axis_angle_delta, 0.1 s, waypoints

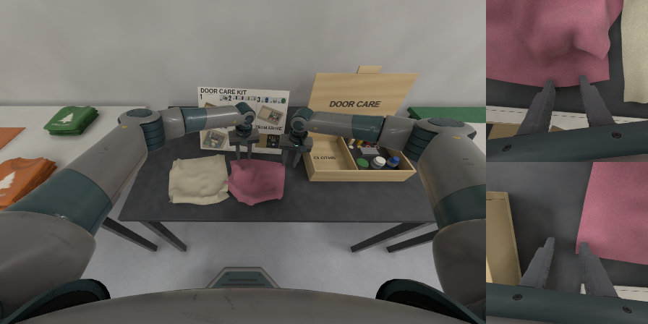R 632 -221 23, -1 -2 -100, 18 98 -2, 40. L 672 -4 21, 0 0 -100, -15 99 0, 39. Base. Head 0 52. Camera 133 -2 681, 61 0 -79, 0 -100 0

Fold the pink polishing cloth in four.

right position: 0.5 3.8 0.0; rotation: -0.81 0.16 -0.56 1.1
left position: -1.5 2.9 0.2; rotation: -0.02 0.74 0.67 0.3
base: 0.0 0.0 0.0
head: 0.2 0.0
